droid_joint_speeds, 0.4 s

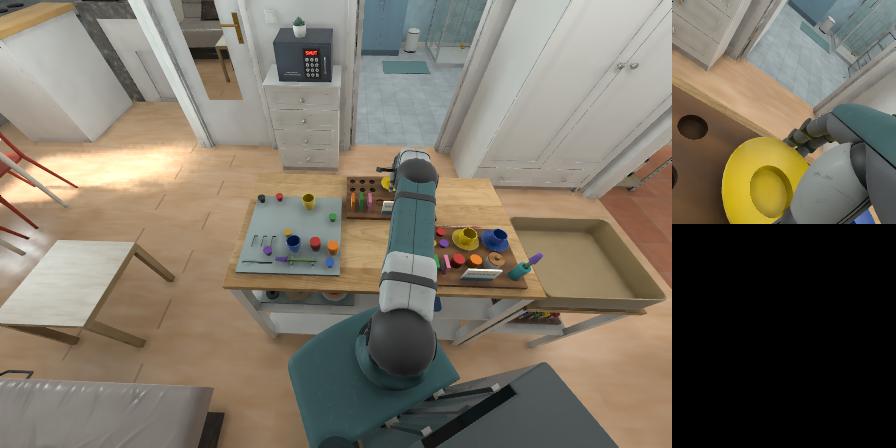R joints 36 73 55 15 3, 676 -432 849, 2 3 -100, 78 -63 0, 93, tips 14 -6 124, 22 102 125, 4 101 126. Torso joints 700. Base. Head -24 53. Camera 8 143 1644, 55 -24 -80, -40 -91 0

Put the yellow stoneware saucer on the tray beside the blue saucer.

[0.00, 0.07, -0.05, -0.02, 0.02, 0.19, 0.003, 0.002, -0.002, 0.000, 0.000, 0.000, 0.000, 0.000, 0.000, 0.000, 0.000, 0.000, 0.000, 0.00, 0.00]
